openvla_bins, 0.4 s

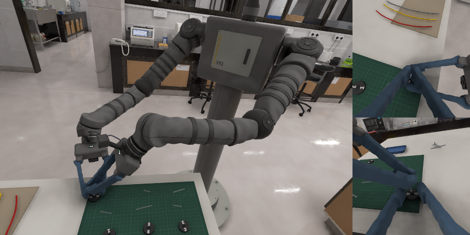R -247 220 522, 30 78 -55, -92 10 -37, 26. L -239 199 499, -73 67 14, -33 -52 79, 2. Camera 1312, 12 -84 -53

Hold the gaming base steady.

128 128 128 128 128 128 50 127 130 130 128 128 128 0
